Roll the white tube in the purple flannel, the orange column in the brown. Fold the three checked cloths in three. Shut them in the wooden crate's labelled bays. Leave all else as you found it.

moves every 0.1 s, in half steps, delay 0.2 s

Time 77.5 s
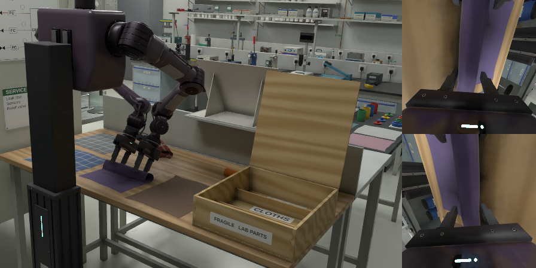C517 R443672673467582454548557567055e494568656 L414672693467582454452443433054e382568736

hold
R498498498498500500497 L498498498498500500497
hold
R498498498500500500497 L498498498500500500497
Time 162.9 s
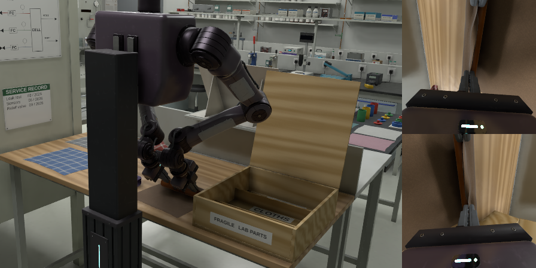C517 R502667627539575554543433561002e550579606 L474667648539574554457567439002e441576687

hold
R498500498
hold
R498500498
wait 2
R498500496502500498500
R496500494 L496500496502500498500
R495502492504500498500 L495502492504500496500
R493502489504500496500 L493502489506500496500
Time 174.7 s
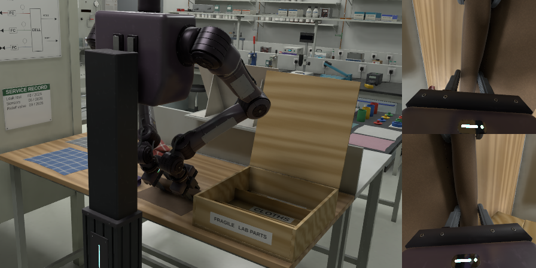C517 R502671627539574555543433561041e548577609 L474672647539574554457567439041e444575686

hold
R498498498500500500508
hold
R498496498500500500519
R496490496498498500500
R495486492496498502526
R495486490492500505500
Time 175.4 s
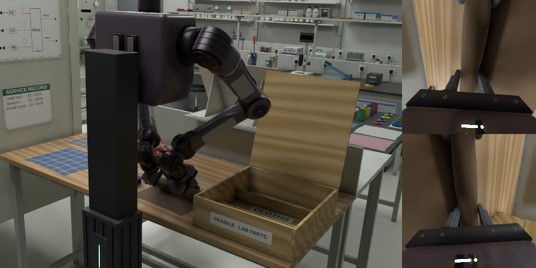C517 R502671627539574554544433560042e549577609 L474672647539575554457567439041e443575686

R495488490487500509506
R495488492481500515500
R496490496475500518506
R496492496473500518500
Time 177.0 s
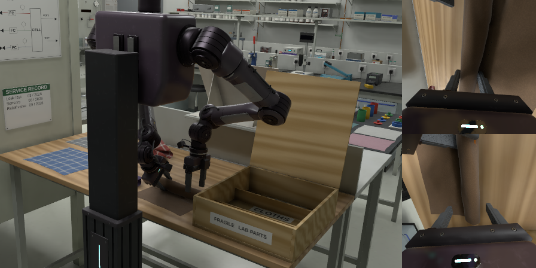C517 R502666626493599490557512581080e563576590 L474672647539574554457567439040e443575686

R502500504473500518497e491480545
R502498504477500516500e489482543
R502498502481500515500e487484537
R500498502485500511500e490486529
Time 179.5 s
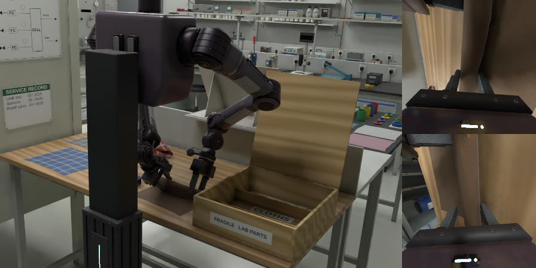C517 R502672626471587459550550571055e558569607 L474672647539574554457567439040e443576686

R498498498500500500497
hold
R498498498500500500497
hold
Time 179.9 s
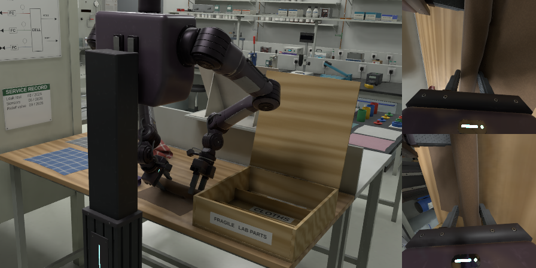C517 R502673626471587459550550571049e558570607 L474672647539575554457567439040e443576686

R498500498500500500497
hold
R498498498500500500497
hold
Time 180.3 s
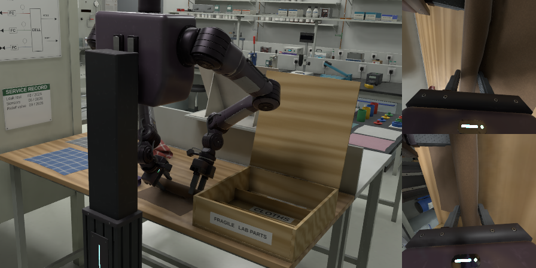C517 R501673626471587459550550571043e558570607 L474672647539575554456567439040e443576686

R498498498500500500497
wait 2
L500498500500500498510
R500500498 L500496500500500498516
L498492496500498500500
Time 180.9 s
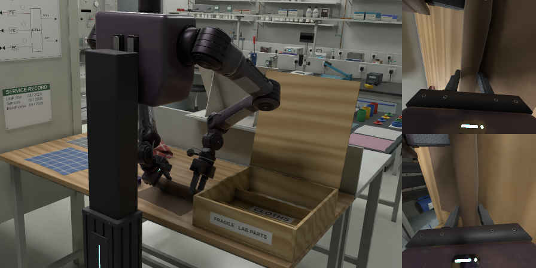C517 R501673626471587459551550570042e558570607 L474671647539575554457567439040e443576686

L496488494498498502525
L493484489496500502500
R498498500500500500497 L489482487496500502517
R498498500502500498500 L493488491496500504500
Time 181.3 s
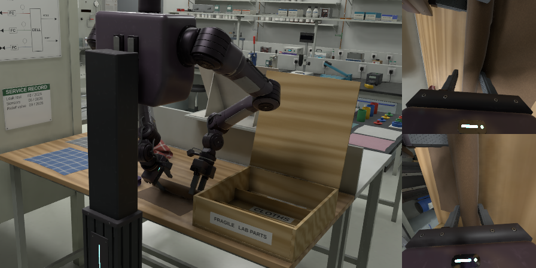C517 R502673626471587459550550570042e558570607 L474670647538576553456566438058e442575687

R498498498506500496500 L496496494494500504504
R498500498511500493500 L496496496489500507500
R500500498517500489500 L496494496485500511506
R500498498521500486500 L496494494481500513500
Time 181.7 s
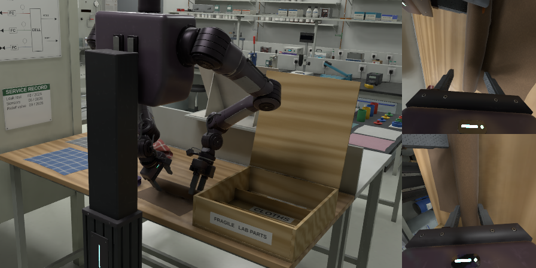C517 R501673626473588462551547572041e559569607 L472668645536579550454561436071e439575689

R500498498523500484500 L497494492479500514500e437498515
R498500498525500482500 L496496496477500516500e427506507
R498500498525500482500 L498496500475500516500
R498498498523500484500 L502496502477500516500
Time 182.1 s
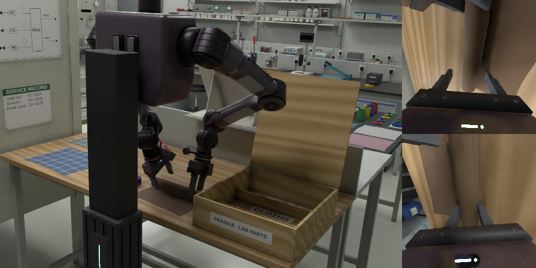C517 R502673626483596477556529578041e562568603 L472666644527589537449546427077e428574692

R498498498523500484500 L502498502477500516503
R498498498525500482500 L502500502477500516500
R498498498525500482500 L502498502477500516500
R498498498525500484500e496504502 L502498502477500518500
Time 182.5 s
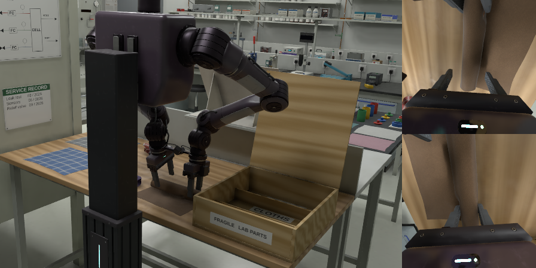C517 R501673626497600495558506581041e564569600 L472666645515597519444524421077e412578690

R498498498525500484500 L502498502477500518500
R498498498525500482500 L502498500477500516500e522494506
R498498496523500482500 L502500500477500516500e529484514
R498496498523500484500 L502500502477500516500e535480519
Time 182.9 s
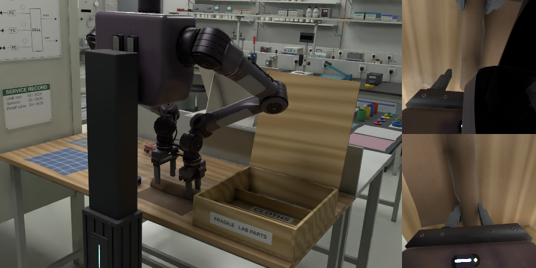C517 R501672626510598514557483580041e563570600 L472666645501600501442502419080e412580688

R498496498525500484500 L502500502477500516497e537478519
R498498498525500482500 L502500502477500516497e537478515
R498498496525500482500 L500500502477500518500e537478513
R498498496525500482500 L500500500477500516500e541480509
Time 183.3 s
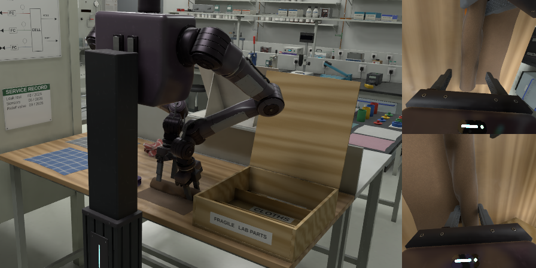C517 R501672625523592532554461575041e560573602 L473666646489598483443480420080e419577691

R498496498523500484500 L500500500477500516500e542482507
R498496498521500486500 L502500500479500514497e540484505
R498498498519500487500 L502500500483500511500e536484505
R498498498513500491500 L500500500489500507497
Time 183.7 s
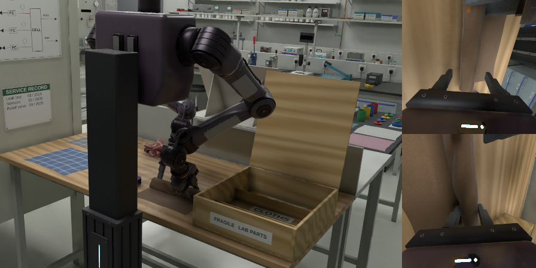C517 R501672625534581548547441566041e553576607 L473666647476591466447459426074e427572694

R498498498506500494500 L500500500494500506500e520490501
hold
R500498498502500500500
hold
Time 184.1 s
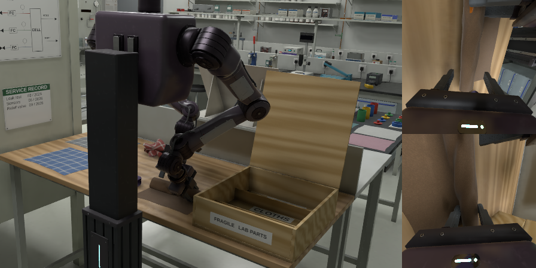C517 R501671625539575554543434561041e548579608 L474666647471587459450450429071e433570694

hold
hold
L498502498500500500497
L496506496e508494501
L495512492e510492501
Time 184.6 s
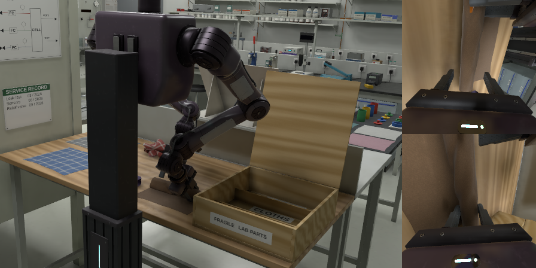C517 R501671625539574555543433561041e548578609 L474667647471587459450450429071e434569694

L493516489e510498499
L491518489500500500497
R498498498 L493518489
L493514491500500500497
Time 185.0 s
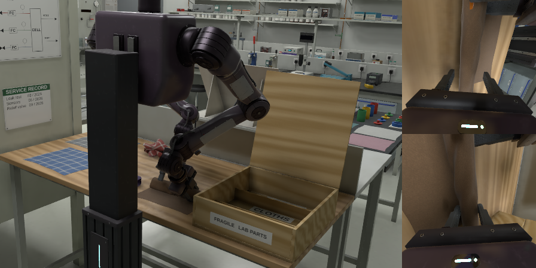C517 R501671625538575554543433561041e548578609 L472670645471587459450450430065e435569694

L496508494
L498502496500500500497
hold
L498502498500500500497
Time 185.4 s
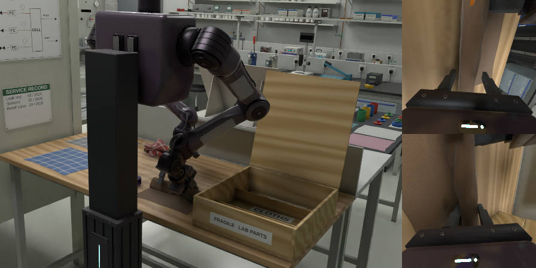C517 R501671625539574554543433561041e548578609 L472672644471587459450450429059e435570693

hold
L498500498500500500497
hold
L500498498500500500497
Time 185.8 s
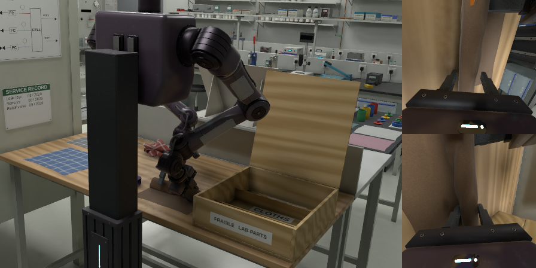C517 R501671625538574554543433561041e548579609 L472672644471587459450450429053e435570693

hold
L500498498500500500497
hold
L498498500500500500497
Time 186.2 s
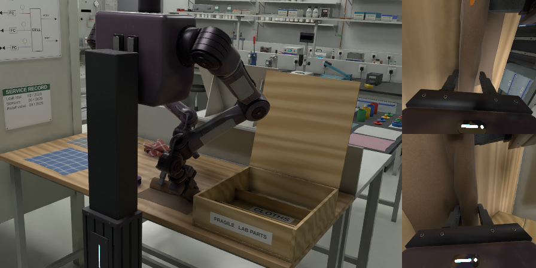C517 R501671625538575554543433561041e548579609 L472672644471587459450450429047e435570693

hold
L498500498500500500497
hold
L500498498500500500497
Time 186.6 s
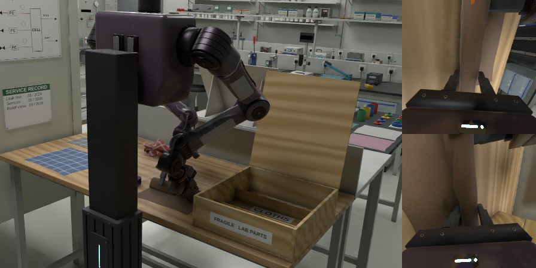C517 R501671625538575554543433561041e548579609 L471672644471587459450450429042e435570693

L500498498
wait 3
R498498500500500500507
R498496500500500500516
R498492496 L500500498
R494488494500500502524
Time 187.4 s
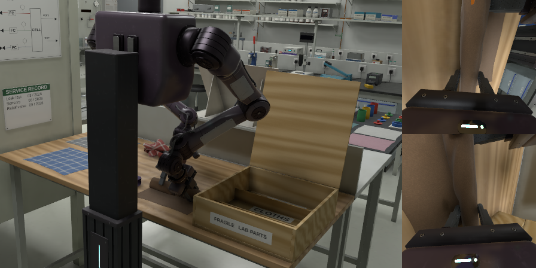C517 R501671625539575554543434561041e548579608 L472672644471587459450450429042e435570693

R493484487496500504500
R493486485
R493488489496500502500 L500498500502500498500
R496494496494500504506 L498498500506500494500
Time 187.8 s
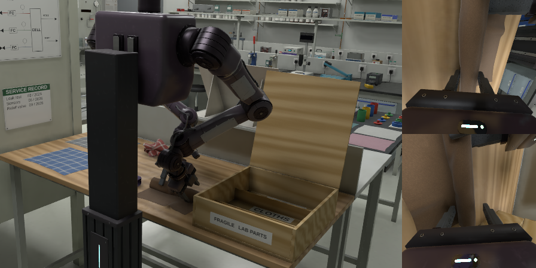C517 R500668624537576553544435562066e550578607 L472673644471587459450450430042e436570693

R498496496489500507500 L498500498511500491500
R498494496485500511506 L498500498515500489500
R496494496481500515500 L498500498521500486500
R496494496479500516500 L498498498523500484500
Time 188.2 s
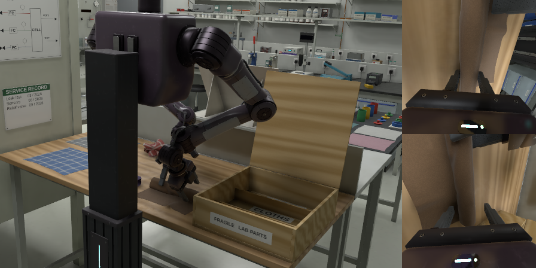C517 R499667623534581548547441566078e553578604 L472673644475590464447457427041e433570694

R498494496477500516500 L498498498523500484500
R500496500477500516500 L498498498525500484500
R500498502477500516500 L498498498525500482500
R502498502477500516503 L500498498525500482500
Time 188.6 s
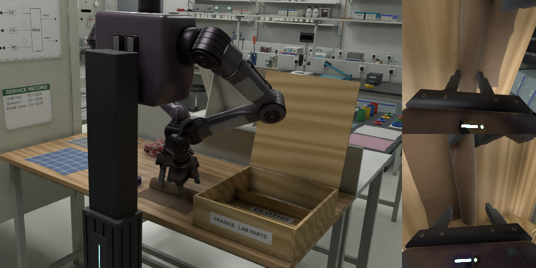C517 R499666622523592533553460575078e560577594 L471673644486597481443477421040e429569695

R502498502477500516500e498510472 L498498498523500482500e498500500
R502498502477500516500 L498498498523500482500
R502498502477500516500 L498498500525500482500
R502500502475500516500 L498498498525498484500
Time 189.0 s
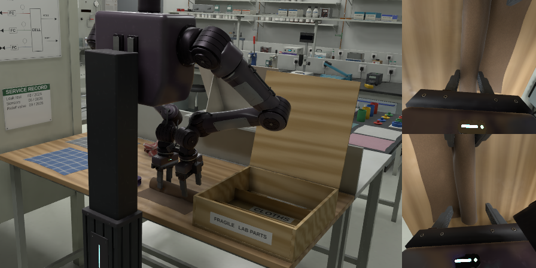C517 R499666623511598516557481580081e562580584 L472672644500600500442500419040e427569695

R500498502475500516500 L498498496523500484500
R500498502477500516500e504486526 L498496496523500482500
R502500502477500516500e507478535 L498496498525500482500
R502500502477500516497e505476538 L498498498525500482500
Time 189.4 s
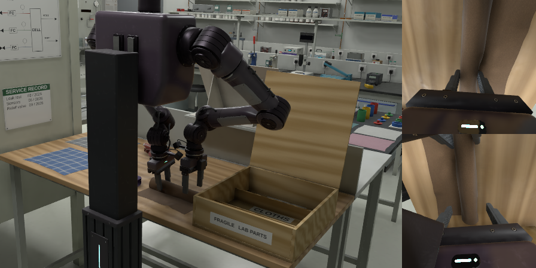C517 R500666624498600497558504582081e561580585 L471672644513597518443523421040e427572694

R502500502477500516500e503476538 L498498498523500482500
R502500502477500516500e501478538 L498496498523500484500
R500500500475500516500e497480538 L500496498525500484500
R500500500477500516500e493482538 L498498498525500482500
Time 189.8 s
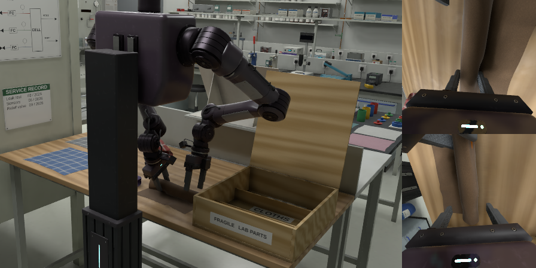C517 R500666624485597479556526579081e563575593 L471672644526590536448544427040e432573692

R500500502479502514497e491482535 L498498498521500484500
R500500502483502513500e491484533 L498496498517500487500
R500500500489500509497 L498498498513500491500
R500500498494500506500e495490518 L498498498508500495500
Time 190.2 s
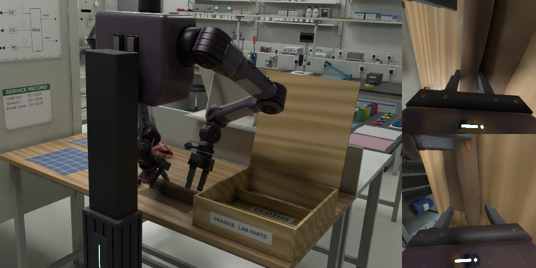C517 R501666625474589463552545573075e561571601 L471671644537578550455562436040e441576686

hold
hold
hold
R498502498
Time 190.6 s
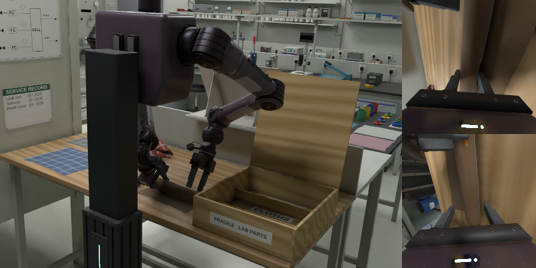C517 R501666625471587459550550570072e561568605 L471671644539574554457567440040e443578684

R496506498500500500497e497496512
R494512494
R495518492
R493520489
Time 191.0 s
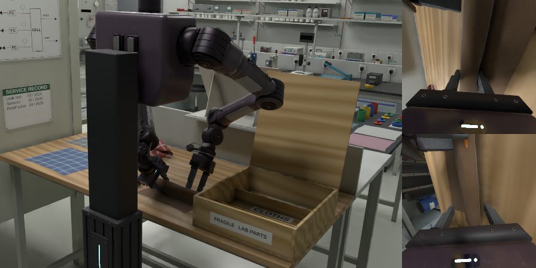C517 R501667625471586459550550570072e561568605 L471671643539574554457567439040e443578684

R493518489500500498497
R495514492
R496508494500500500497
hold
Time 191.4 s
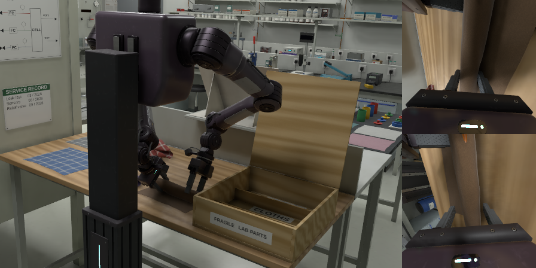C517 R499672623471587459551550570066e559570605 L471671644539574554457567439040e443578684

R498502496500500500497
hold
R498500498500500500497
hold
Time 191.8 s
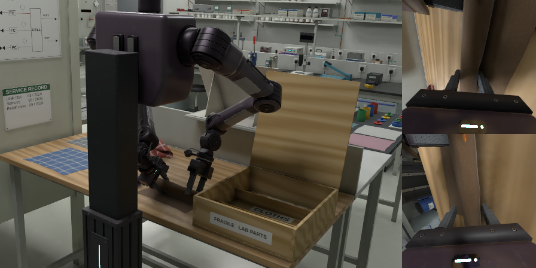C517 R499672623471587460551550571060e559571605 L471671644539574554457567439040e443578684

R498500498500500502497
hold
R498498498500500500497
hold
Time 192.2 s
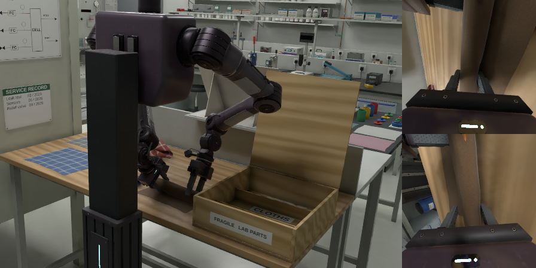C517 R499673623471587459550550570053e559571605 L471671644539574554457567439040e443578684

R498498500500498500497
hold
R498500498500500500497
hold
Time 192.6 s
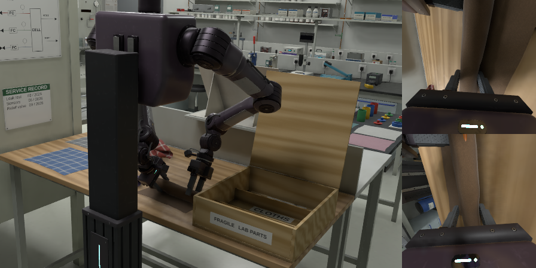C517 R499672623471587459550550571048e559571605 L471671644539574554457567440041e443578684

R500498498500500500497 L500498498500498498500
hold
R498498498500500500497
hold
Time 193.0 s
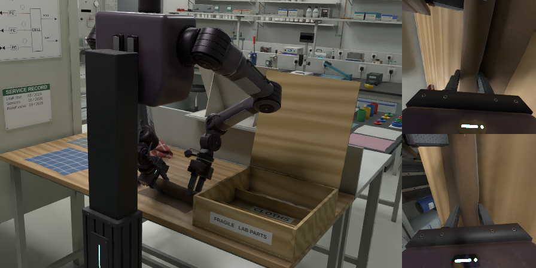C517 R499672623471587459550550571043e559571605 L471671643539574554457567439041e442578684

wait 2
R498500500 L498498500500500500508
L498496500500500500516
L498492496
L495488492498500502525
L491484489496500502500
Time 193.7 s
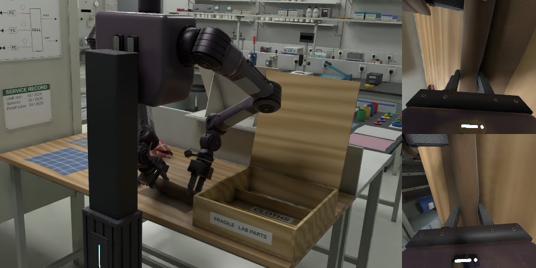C517 R499673623471587459550550571042e559571605 L471671644539575554457567439041e442578684

L491484487496500502512
R500500500502500498500 L495488492496500504500
R500500500506500494500 L496494496494500506505
R500498498511500491500 L498496498489500507500
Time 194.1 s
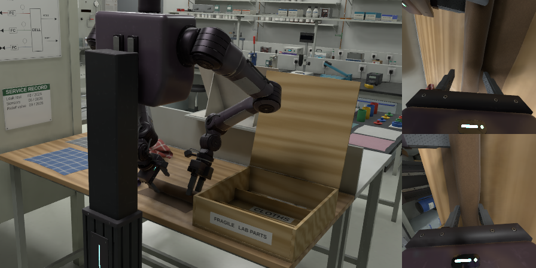C517 R499673623471586459550550571042e559571605 L470668642538576552456565438067e440578686

R500498498515500489500 L498496496485500509506
R498500498521500486500 L496496496481500513500
R498500498523500484500 L496494496479500516500
R498500498525500484500 L498494498477500516500
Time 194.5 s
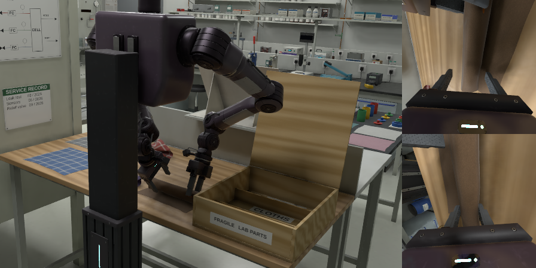C517 R499672623476591466552542574042e560570604 L470667641533582546452557433078e435576689

R498498498525500482500 L500496500477500516500e428504503
R500498498525500482500 L502496502477500516500
R500500498525500484500 L502498502477500516500
R498498498525500484500 L502498502477500516500e463520481
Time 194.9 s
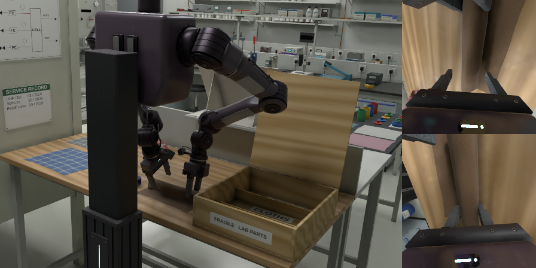C517 R499672623489598483556520580042e563570600 L470666641522593531446538425078e420577691

R498498496523500482500 L502498502477500516500
R498498498523500482500e494506506 L502500504477500516500
R498498498525500484500 L500500502477500518500
R498498498525500484500 L502498502477500518500
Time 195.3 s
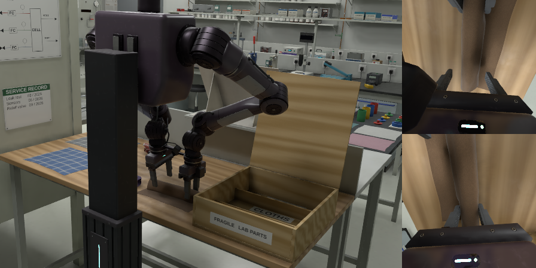C517 R499672622502600502557497582042e563571599 L470666642510599513443516420078e411580688

R498498496525500482500 L502498500477498516500e523490512
R498496498525500482500 L502500500477500516500e531482518
R498496498525500484500 L502500502477500516500e535478519
R498498498525500484500 L502500502477500516500e537478517
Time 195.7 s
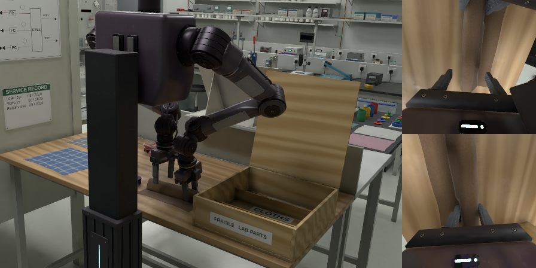C517 R499672622515597521556474579042e561573599 L470666642497600495442494419078e414580688

R498498498523502482500 L502500502477500516497e537478515
R498496498523502482500 L502500502477500516500e539480513
R498496498525500484500 L500500502477500516500e539482509
R498496498523498486500 L502500500479500514500e540484507
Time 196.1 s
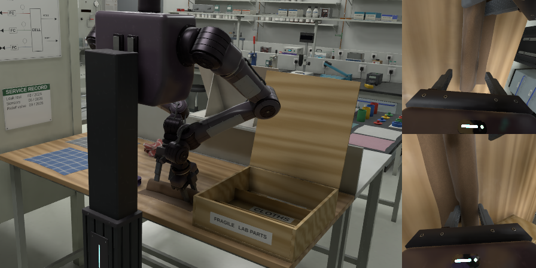C517 R499672622527588538551453572042e555576603 L471666643484596477444472422078e422575692

R500498498519500487500 L502500500483500513500e536484505
R498498498513502491500 L500500500487500509497e528486502
R498498498506500494500 L500500498494500506500
L500500498498500502500
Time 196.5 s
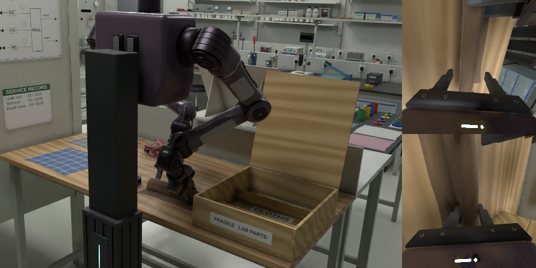C517 R499671622537577552545436563042e548580607 L471666644473589462449454428075e430571694

hold
R500498498
hold
L498500498500500500497
